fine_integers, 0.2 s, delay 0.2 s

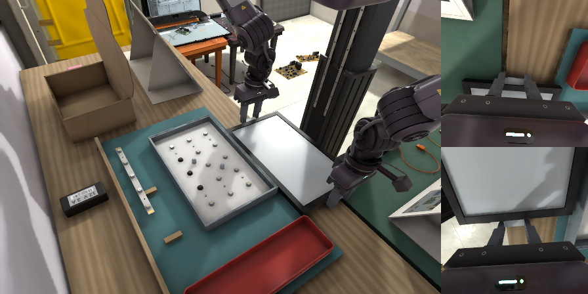R 284 27 19, 6 1 -100, 99 11 6, 39. L 242 391 23, 6 1 -100, 99 12 6, 39. Base. Camera 680 616 593, -31 -63 -71, -90 43 2
28387,2671,1896,20757,23076,707,3931,24224,39052,2262,20586,23185,704,3930,0,0,0

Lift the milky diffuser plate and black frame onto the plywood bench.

28413,2616,1070,20694,23128,726,2967,24315,39097,1421,20659,23166,703,2969,-2,3,1
